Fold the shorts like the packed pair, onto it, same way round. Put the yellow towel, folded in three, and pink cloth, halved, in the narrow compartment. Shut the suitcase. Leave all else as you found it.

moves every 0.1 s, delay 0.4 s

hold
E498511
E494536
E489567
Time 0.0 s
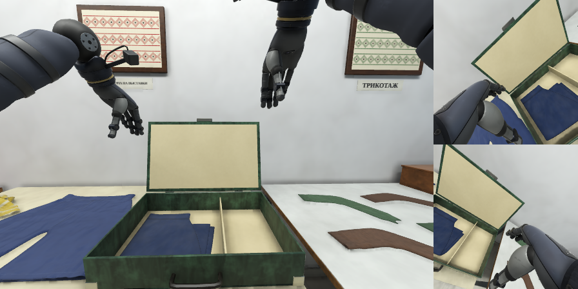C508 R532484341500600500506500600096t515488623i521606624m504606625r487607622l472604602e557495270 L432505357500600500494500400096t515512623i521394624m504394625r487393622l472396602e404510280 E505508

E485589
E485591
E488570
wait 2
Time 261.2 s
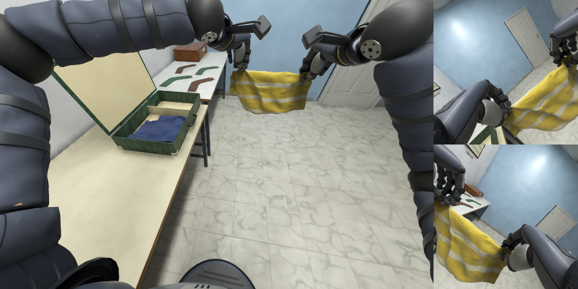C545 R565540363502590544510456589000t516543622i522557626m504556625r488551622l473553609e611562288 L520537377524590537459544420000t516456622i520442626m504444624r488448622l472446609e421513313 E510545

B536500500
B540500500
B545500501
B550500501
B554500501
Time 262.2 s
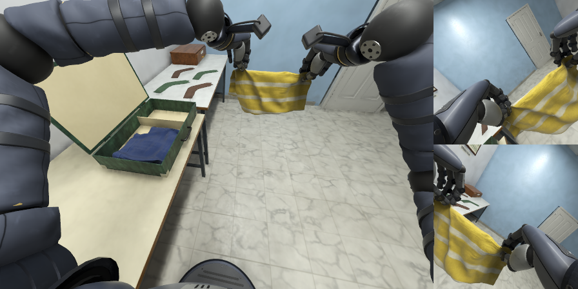C545 R565540363502590544510456589000t516543622i522557626m504556625r488551622l473553609e612562288 L520537377524590537459544420000t516456622i520442626m504444624r488448622l472446609e421513313 E510545

B570500501
B571500501
B571500501
B571500501
B571500501
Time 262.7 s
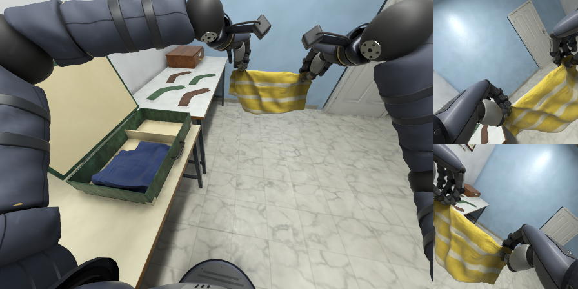C545 R565540363502590544510456589000t516543622i522557626m504556625r488551622l473553609e612562292 L520537377524590537459544420000t516456622i520442626m504444624r488448622l472446609e422513317 E510545

B570500501
B568500501
B566500500
B564500500
B562500501
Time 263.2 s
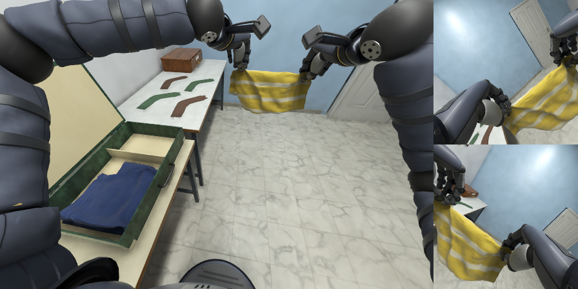C545 R565540363502590544510456589000t516543622i522557626m504556625r488551622l473553609e611562288 L520537377524590537459544420000t516456622i520442626m504444624r488448622l472446609e421513313 E510545

B559500501
B555500501
B551500500
B546500500
B542500500
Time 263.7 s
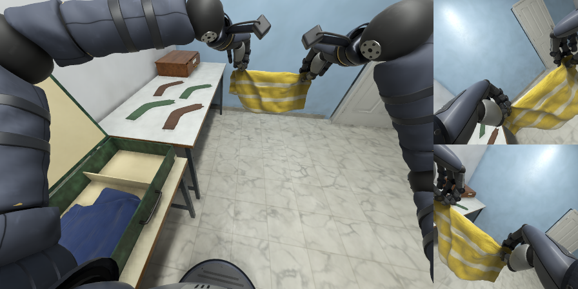C545 R565540363502590544510456589000t516543622i522557626m504556625r488551622l473553609e611562288 L520537376524590537459544420000t516456622i520442626m504444624r488448622l472446609e421513313 E510545

B537500501
B532500501
B526500500
B521500500
B515500500
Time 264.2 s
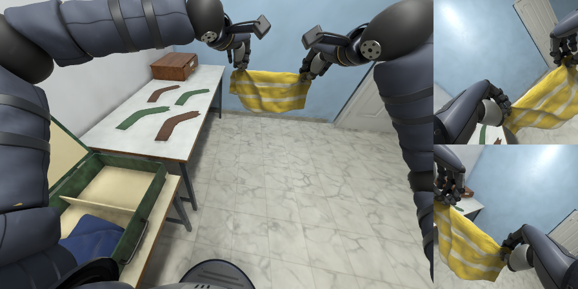C545 R565540363502590544510456589000t516543622i522557626m504556625r488551622l473553609e611562288 L520538376524590537459544420000t516456622i520442626m504444624r488448622l472446609e421513313 E510545

B509500500
hold
B501500505
B500500514
B500500525
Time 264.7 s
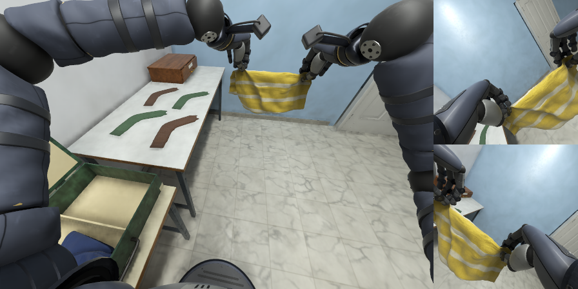C545 R565540363502590544510456589000t516543622i522557626m504556625r488551622l473553609e611562287 L520538376524590537459544420000t516456622i520442626m504444624r488448622l472446609e421513312 E510545

R498500501 B500500534
R497500501 L497500501 B500500543
B500500551
L498499499 B500500559
R499499500 B500500565
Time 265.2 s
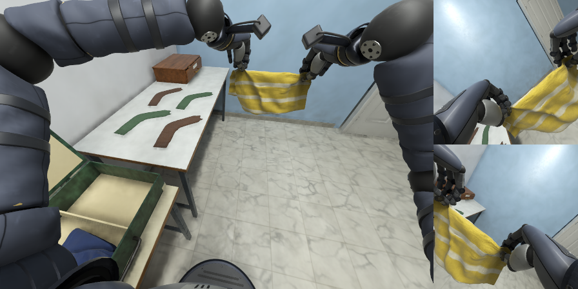C545 R565540363502590544510456589000t516543622i522557626m504556625r488551622l473553609e611562288 L520537377523590537459544420000t516456622i520442626m504444624r488448622l472446609e421513313 E510545

B500500570
L499500500 B500500574
B500500577
R499499499 B500500579
B500500580
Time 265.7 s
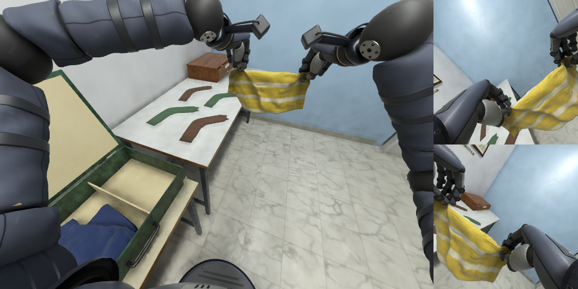C545 R564540363502590544510456589000t516543622i522557626m504556625r488551622l473553609e609562291 L519537377524590537459544420000t516456622i520442626m504444624r488448622l472446609e418513311 E510545

B500500580
B500500577
B500500574
B500500569
B500500563
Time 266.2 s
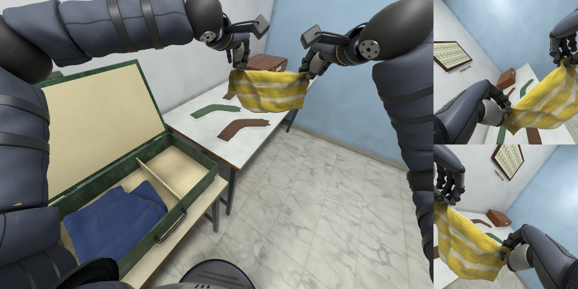C545 R564540363502590544510456589000t516543622i522557626m504556625r488551622l473553609e611562288 L519537377524590537459544420000t516456622i520442626m504444624r488448622l472446609e421513313 E510545

B500500556
R501500499 B500500549
B500500541
B500500532
R502500499 L502500499 B500500522
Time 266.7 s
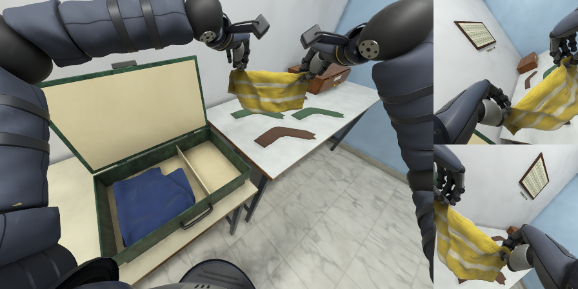C545 R564540363502590544510456589000t516543622i522557626m504555625r488551622l473553609e611562288 L519537377524590537459544420000t516456622i520442626m504444624r488448622l472446609e421513313 E510545

B500500512
R502500499 L503500500
hold
hold
hold
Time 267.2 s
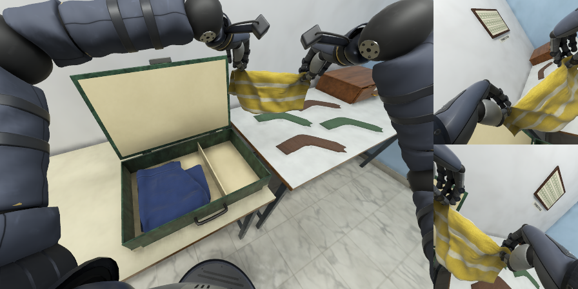C545 R564540363502590544510456589000t516543622i522557626m504555625r488551622l473553609e612562288 L519537377524590537459544420000t516456622i520442626m504444624r488448622l472446609e421513313 E510545

hold
hold
hold
hold
hold
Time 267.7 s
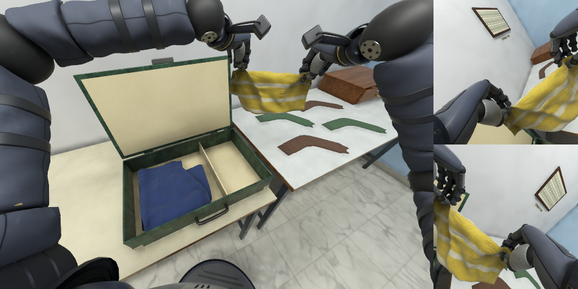C545 R565540363502590544510456589000t516543622i522557626m504555625r488551622l473553609e611562288 L520538377524590537459544420000t516456622i520442626m504444624r488448622l472446609e421513313 E510545

hold
R498503498499503500500 L499503502499503500500
R496506496499506500500 L499507503499506501500
R494508496499507501500 L498510505499507501500
R493510496498507501500 L497510506499507501500
R493511495498507500500 L497511506499507501500
R493512494498507500500 L498512506499508501500
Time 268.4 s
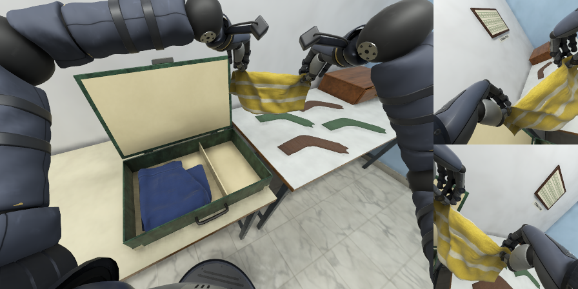C545 R564541362503590543513457589000t516543622i522557626m504555625r488551622l473553609e611562288 L520539377524590535456543421000t516456622i520442626m504444624r488448622l472446609e421514313 E510545

R492513493498507500500 L498513506499508501500
R492514494498508500500 L498514507498507501500
R490515494498509501500 L498516507498508501500
R489516494498510501500 L498517508499510501500
R487517494498510501500e489499508 L498518508499511501500
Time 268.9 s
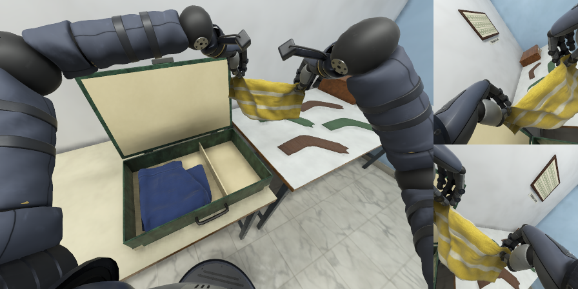C545 R561547360508591540525460588000t516543622i522557626m504555625r488551622l473553609e608563291 L519545380527591530444540427000t516456622i520442625m504444624r488448622l472446609e419519315 E510545

R485519494497511501500e497481505 L497519508499511502500
R485520493497511501500e503464502 L498520508499511502500
R487520492498511501500e503457500 L499521507498511501500e504518507
R487520493498511502500e498458501 L499522506498511502500
R487520494498511502500e492463503 L499520506499510502500
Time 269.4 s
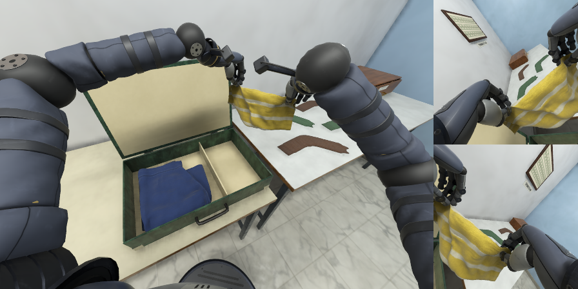C545 R556555356512593535540463584000t516543622i522557626m504555625r488551622l473553609e602565295 L518553383529593523433537436000t516456622i520442626m504444624r488448622l472446609e418527318 E510545

R488521495497510502500e487474505 L499521505499509502500
R487520495497508502500e486482506 L499520505499509502500
R487519495498508502500e484486507 L500519504500508502500
R488519495499508502500e483488507 L501519504500508502500
R488519495498508501500e483490507 L501520504499508502500
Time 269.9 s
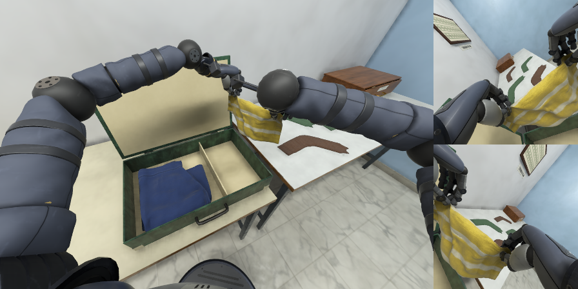C545 R548568352518594528559467574000t516543622i522557626m504555625r488551622l473553609e601544296 L517566387530595513419532451000t516456622i520442626m504444624r488448622l472446609e420538322 E510545

R489519496498508501500e484494507 L501519503499508502500
R491519498498508502500e485499507 L500520503499508503500
R493519498498507502500e487501506 L501520502499507502500
R496520498499505501500e490499504 L501519501500505502500
R497520499499502501500e493496502 L501520501
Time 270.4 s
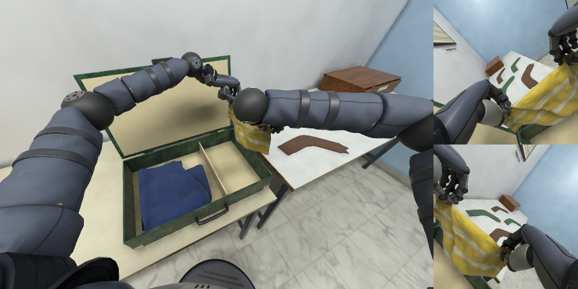C545 R541579349519596522570471565000t516543622i522557626m504555625r488551622l473553609e592536300 L517577389528596507411529465000t516456622i520442626m504444624r488448622l472446609e425546325 E510545

R498519499499501501500e495495501 L500520501500501501500
R498520499499501501500e494495501 L500520500499501501500
R498520500500501501500e493495501 L500519500499501501500
R499519500499501501500e494495501 L500520500500501501500
R499518500499501501500e496502502 L501519500500501501500
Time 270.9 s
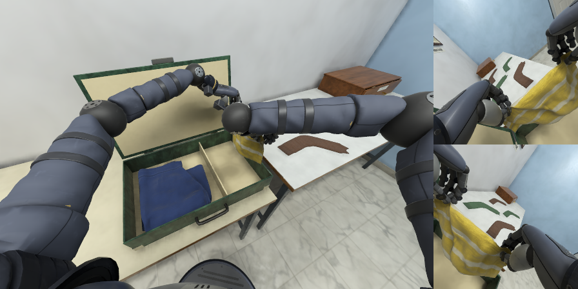C545 R538590348518597518577475559000t516543622i522557626m504556625r488551622l473553609e586536302 L517588390525597504407525473000t516456622i520442626m504444624r488448622l472446609e429553326 E510545

R499518499499501501500e498508503 L501519500500501502500
R500519499e499510503 L501518500
R501518500500500501500 L501518501
R502518501500500501500 L501519501
R502518501 L501517501
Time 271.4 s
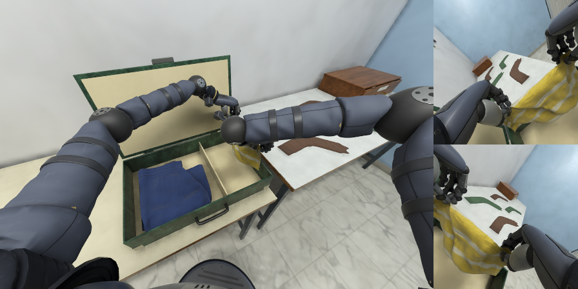C545 R538599348517597516578477558000t516543622i522557626m504556625r488551622l473553609e582534303 L517598390524597503406524474000t516456622i520442626m504444624r488448622l472446609e431558326 E510545

R502517501 L502517500500500501500
R502515500500500501500 L502515500
R501513500 L502513500
R501510500 L501510500
R501505500
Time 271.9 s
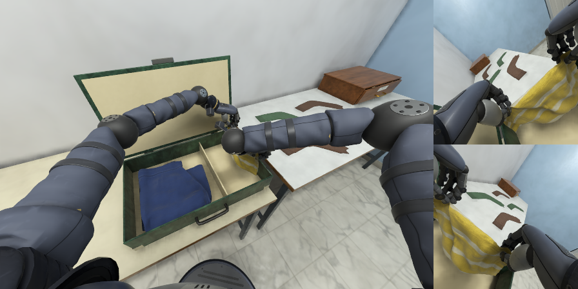C545 R538611348516598515579478557000t516543622i522557626m504556625r488551622l473553609e582540304 L518609391522597502406522475000t516456622i520442626m504444624r488448622l472446609e433563326 E510545

L500501500
hold
hold
hold
hold
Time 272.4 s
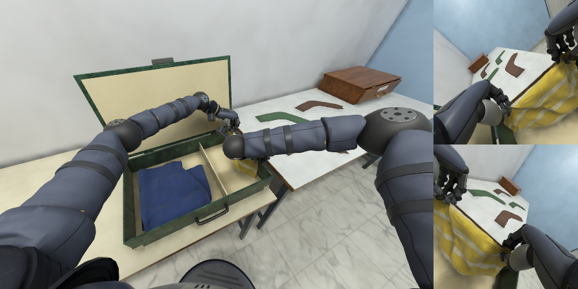C545 R539616349515598515579479557000t516543622i522557626m504556625r488551622l473553609e582544305 L519614391522598502406521475000t516456622i520442626m504444624r488448622l472446609e435566326 E510545

hold
R499501499499500501500 L499501500499500501500
R498503499 L498503499
R498505499 L498505499500500501500
R497506499499500501500e497500501 L497506499500500502500
R497506499 L497506498
R497505498 L497505498
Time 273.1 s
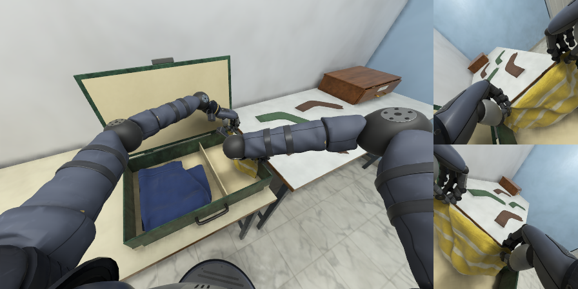C545 R539616349515598515579479557000t516543622i522557626m504556625r488551622l473553609e582544305 L519614391521598502406521475000t516456622i520442626m504444624r488448622l472446609e435566326 E510545

R496506498499500501500 L496506498500500501500
R495506498 L496506498
R495507497499500502500 L495507498499500502500
R495507497499500502500 L494507498499500502500
R494507497499500502500 L494507497499500502500
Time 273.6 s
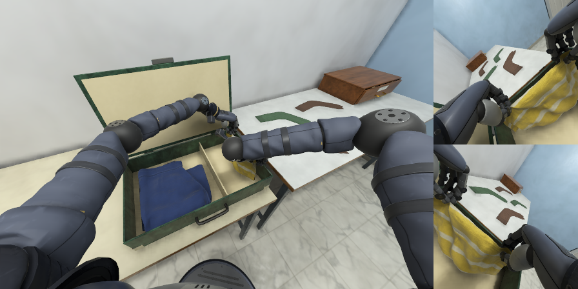C545 R537620348513598514580481558000t516543622i522557626m504556625r488551622l473553609e581546305 L517618390519598502405519475000t516456622i520442626m504444624r488448622l472446609e434567325 E510545

R492507497499500502500 L493507496499500503500
R492508496499500502500 L492507496
R492508496499500502500 L491508496500500502500e492498499
R491508496498500502500 L491509495500500502500
R491508496498500502500 L492508496499500502500
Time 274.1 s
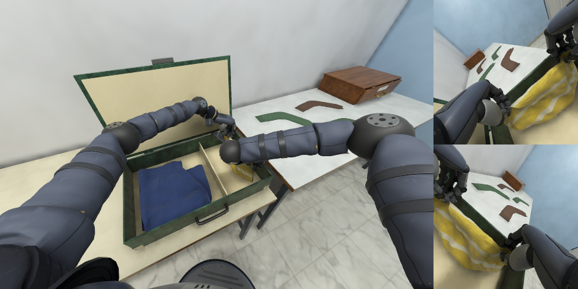C545 R534623346510599512580485558000t516543622i522557626m504556625r488551622l473553609e580549306 L514621389516599500405515475000t516456622i520442626m504444624r488448622l472446609e433568325 E510545

R491509496499500502500 L492509496499500503500
R491510496499500502500 L491510496499500503500
R491510495498500502500 L490510495499500503500
R490510495498500503500 L490510495499500503500
R490511496 L491510495500500503500
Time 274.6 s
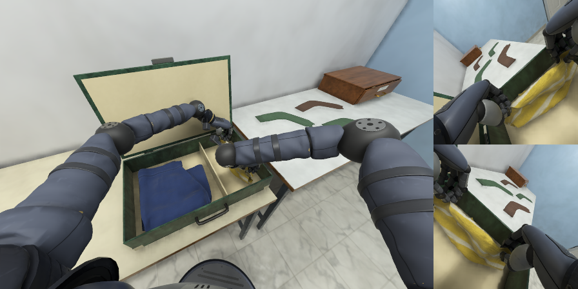C545 R530627344507599509581489558000t516543622i522557626m504556625r488551622l473553609e577552307 L510625387512599500404512475000t516456622i520442626m504444624r488448622l472446609e429568324 E510545

R491511496499500502500e494506501 L491511496500500503500
R492510496498500503500e494505501 L492511496499500503500
R492510496498500503500e495504501 L492510496499500502500
R493510496498500502500e497508500 L493510496499500502500
R494509497499500502500e497507500 L493511497499500503500
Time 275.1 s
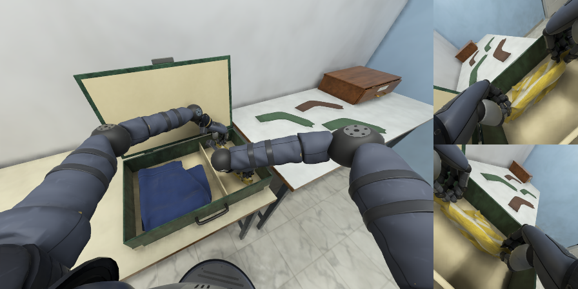C545 R524633342503600506581494558000t516543622i522557626m504556625r488551622l473553609e574557307 L504631384506600498404505474000t516456622i520442626m504444624r488448622l472446609e426569323 E510545

R494510497499500502500 L494512497
R495511497499500502500 L494513497500500502500
R495509497499500502500 L494511498500500502500
R495508497499500502500 L495510498499500502500
R496508498498500502500 L496509498499500503500
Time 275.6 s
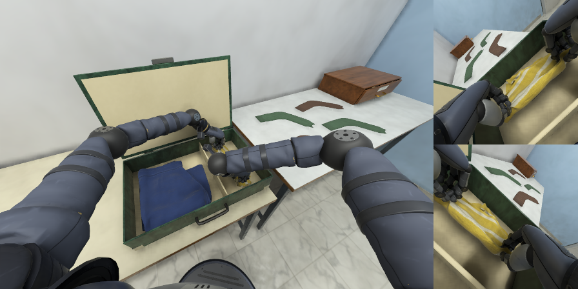C545 R520639340498600503581500559000t516543622i522557626m504555625r488551622l473553609e572560308 L500637382501600496403500474000t516456622i520442626m504444624r488448622l472446609e424571323 E510545

R497506499 L498507498
R498503499499500501500 L499504499
hold
hold
hold
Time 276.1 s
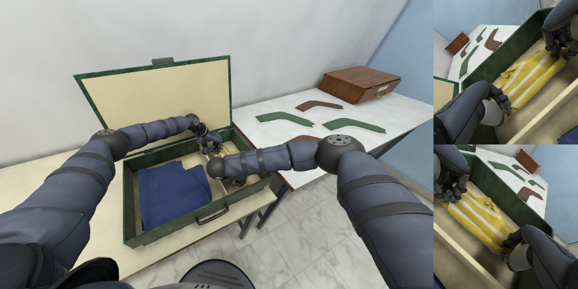C545 R517644338495600500581504558000t516543622i522557626m504555625r488551622l473553609e571564307 L496643381497600495403496474000t516456622i520442626m504444624r488448622l472446609e424573322 E510545

R502494500501500499500 L502493501500500499500
R503488501502500498500 L504487501501500498500
R504483502502500497500 L505482502501500497500e497490501
R504481502502500497500 L505480502501500497500
R505480502502500497500 L506478503501500497500
